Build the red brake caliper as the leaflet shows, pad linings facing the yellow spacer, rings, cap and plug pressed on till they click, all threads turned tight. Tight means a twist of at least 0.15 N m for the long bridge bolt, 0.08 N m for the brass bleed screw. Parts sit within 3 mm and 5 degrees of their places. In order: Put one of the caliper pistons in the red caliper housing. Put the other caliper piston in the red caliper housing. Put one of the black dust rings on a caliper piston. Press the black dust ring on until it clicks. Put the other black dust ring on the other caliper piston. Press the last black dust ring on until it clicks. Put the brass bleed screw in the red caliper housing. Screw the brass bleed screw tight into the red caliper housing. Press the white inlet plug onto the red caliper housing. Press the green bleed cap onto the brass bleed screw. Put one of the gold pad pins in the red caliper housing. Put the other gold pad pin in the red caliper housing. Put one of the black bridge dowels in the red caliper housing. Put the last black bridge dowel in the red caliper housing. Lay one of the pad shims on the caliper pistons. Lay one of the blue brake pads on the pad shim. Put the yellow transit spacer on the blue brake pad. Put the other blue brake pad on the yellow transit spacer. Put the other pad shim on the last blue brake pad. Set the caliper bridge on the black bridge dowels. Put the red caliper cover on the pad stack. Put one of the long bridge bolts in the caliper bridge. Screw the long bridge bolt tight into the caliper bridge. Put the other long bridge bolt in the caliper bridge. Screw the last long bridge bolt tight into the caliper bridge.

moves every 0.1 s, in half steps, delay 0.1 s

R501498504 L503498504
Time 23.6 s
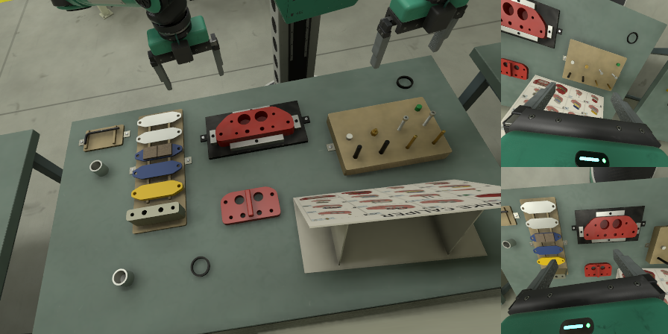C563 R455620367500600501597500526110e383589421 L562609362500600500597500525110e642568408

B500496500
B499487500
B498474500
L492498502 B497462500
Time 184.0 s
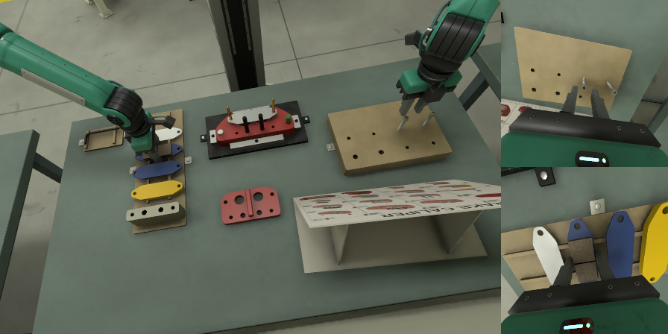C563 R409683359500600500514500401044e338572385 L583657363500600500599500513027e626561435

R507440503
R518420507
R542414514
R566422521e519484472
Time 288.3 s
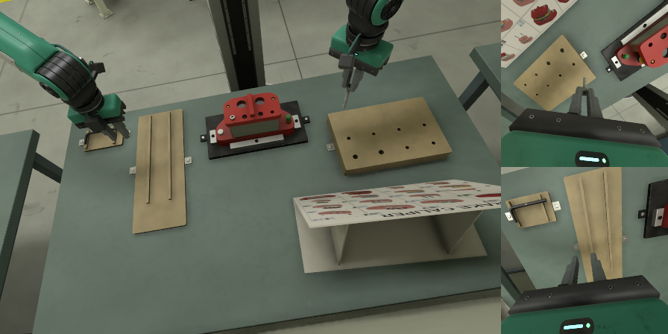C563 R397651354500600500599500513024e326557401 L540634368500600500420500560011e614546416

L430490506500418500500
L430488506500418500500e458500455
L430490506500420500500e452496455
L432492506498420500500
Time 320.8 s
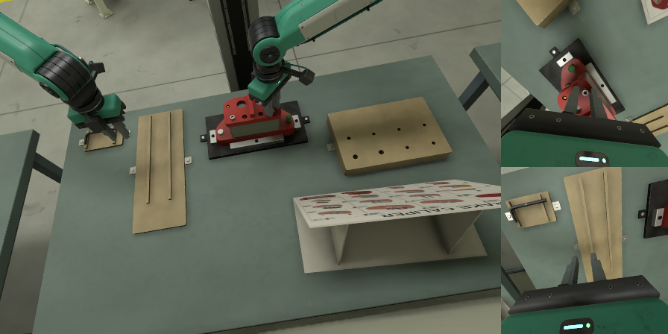C563 R397651354500600500599499513024e326557401 L497655371501600499441499419021e578560387

hold
L500500502500500500478
hold
L503498504
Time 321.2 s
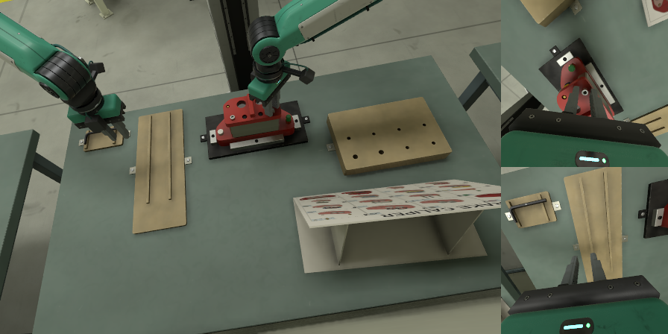C563 R397651354500600500599500513024e326557401 L496655370501600499441500419013e578560387

hold
L503498504500504500500
L503498504500526500500
L503498504500552500500
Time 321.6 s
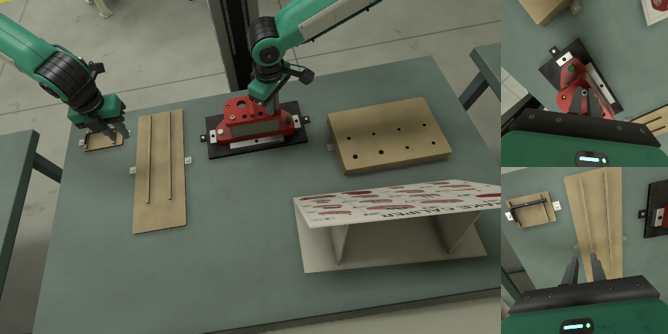C563 R396651354500600500599500513024e326557401 L496655370501600499438499421011e578560387

L503498504500582498500e493480495
L503498504502602498500
L503498504502610498500
L503498504502612498500e491484496
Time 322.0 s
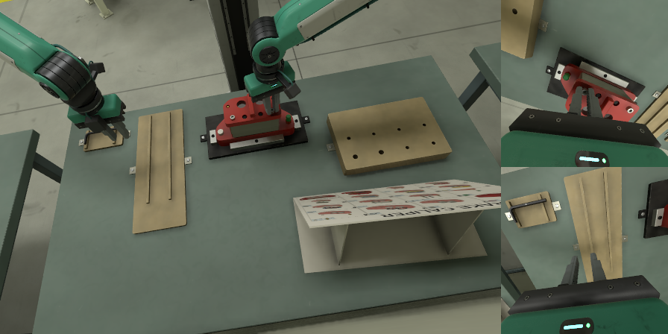C563 R396651354500600500599499513024e326557401 L496655370501600499401500484011e576556386

L503498504500612498500
L503498504500610498500e487480495
L503498504502610498500
L503498504502612498500
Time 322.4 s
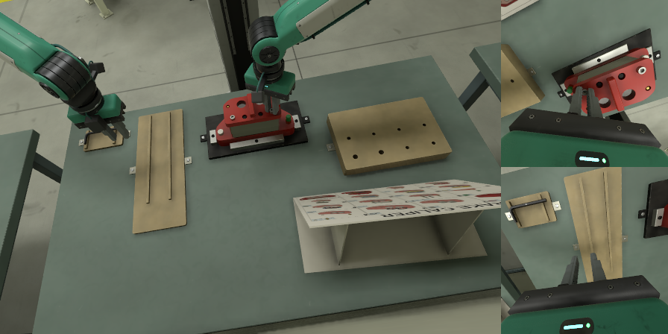C563 R397651354500600500599500513024e326556400 L496655370501600499415501553011e575553386

L503498504502614498500
L503498504502612498500e489484496
L503498504500612498500
L503498504500610498500
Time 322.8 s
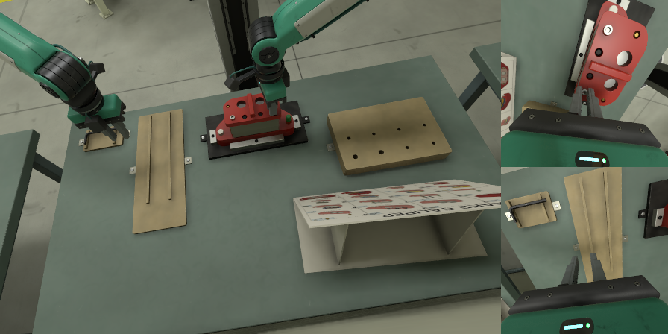C563 R396651354500600500599499513024e326556401 L496655370501600499494501600011e573550385

L503498504502610498500
L503498504502612498500e487486497
L503498504502612498500
L503498504502612498500
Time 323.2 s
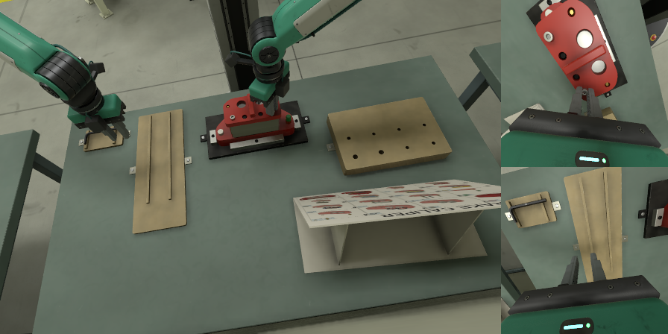C563 R396651354500600500599499513024e326557401 L496655370501600498570501571011e571547384

L503498504502610498500
L503498504502612498500e487488497
L503498504502612498500
L503498504500606498500
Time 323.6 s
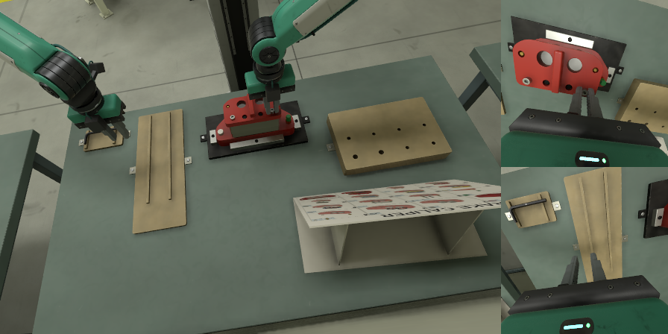C563 R397651354500600500599499513024e326556401 L496655370501600499600499495011e569545384

L503498504500590498500
L503498504500570498500
L503498504500538498500
L502498502500514500500
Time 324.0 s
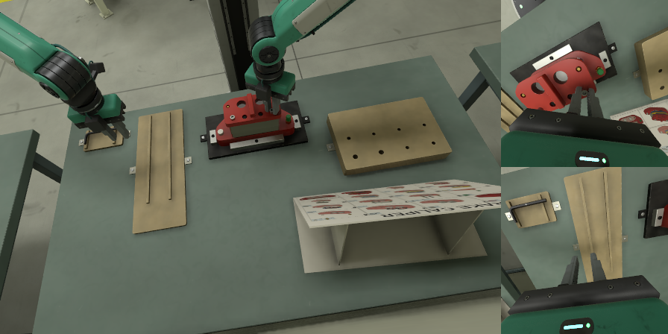C563 R397651354500600500599500513024e326556401 L496655371501600498586499449012e569544384

hold
hold
L500498502500500500511
hold
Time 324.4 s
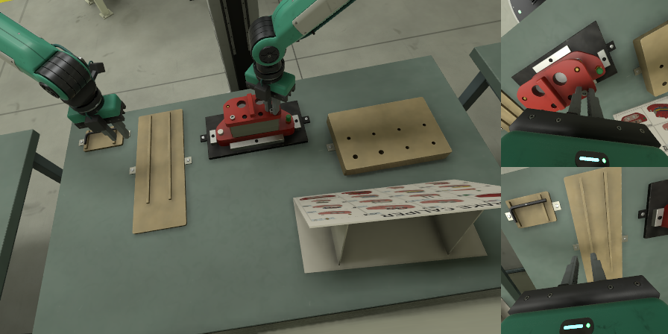C563 R397651354500600500599500513024e326556401 L497655371501600499585499447023e569544384

hold
hold
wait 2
L507486503
L515470503500496500500
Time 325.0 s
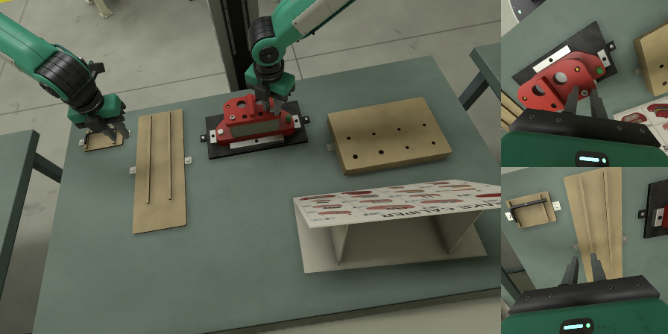C563 R397651354500600500599499513024e326556401 L497654371501600499585499447023e570544384

L537452503500488500500e530460518
L560440506500478500537
L581432506498472500500
L589434506500470500500
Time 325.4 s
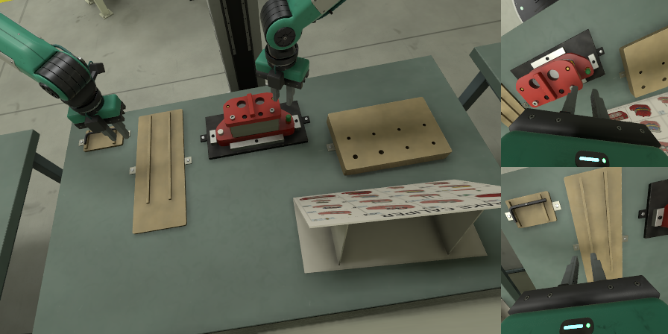C563 R396651354501600500599499513024e326557401 L506644371501600498590498457037e576536388

L585444505500472500500
L573454506500474500500
L550474504500482500500e537480533
L531490504502490500500
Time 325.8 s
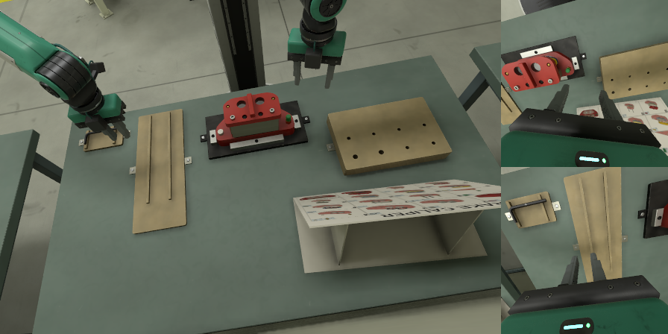C563 R397651354500600500599500513024e326556401 L523633372500600498597499477060e595527402

L515496503
L507498503500498500500
hold
hold
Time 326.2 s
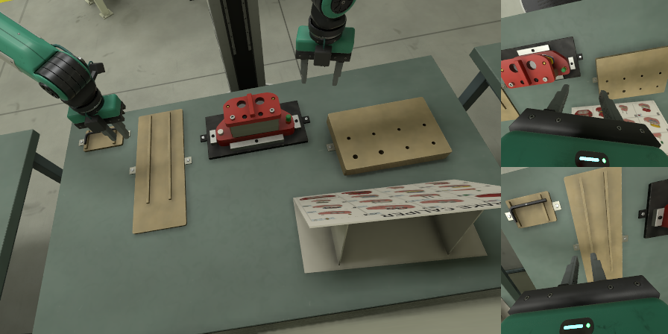C563 R396651354500600500599499513024e326556401 L525633372501600499598499479060e596526403

hold
hold
hold
hold
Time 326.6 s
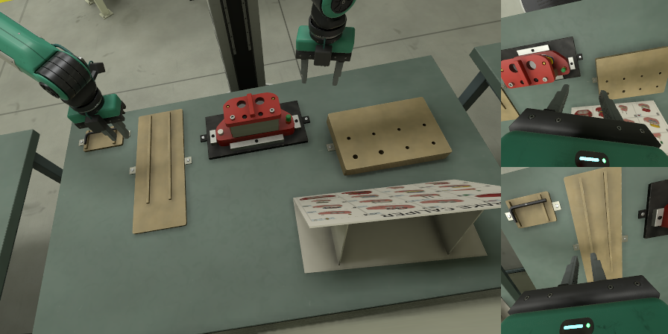C563 R397651354500600500599500513024e326556401 L525633372501600499598499479060e596526403

hold
hold
hold
hold
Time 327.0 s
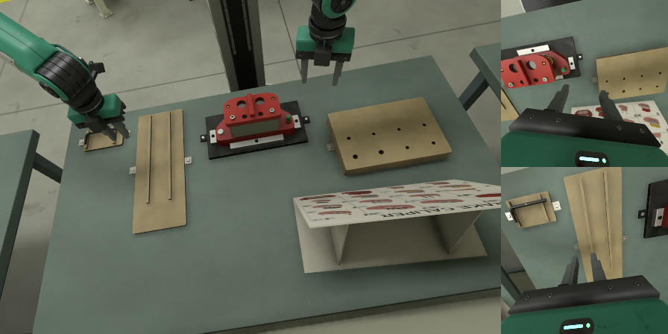C563 R397651354500600500599500513024e326556401 L525633372501600499598499479060e596526403

done
